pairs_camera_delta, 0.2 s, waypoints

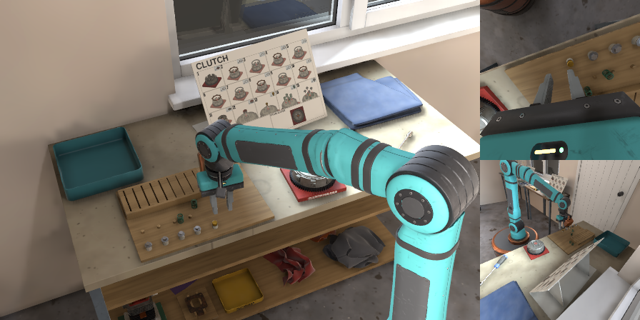R -47 124 1443, 3 76 65, -95 22 -21, 29. Camera 1103, -2 -76 -65

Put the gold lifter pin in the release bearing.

position x=-22 y=+19 z=-3 rotation rx=-0.3 ry=-0.3 rz=+0.4
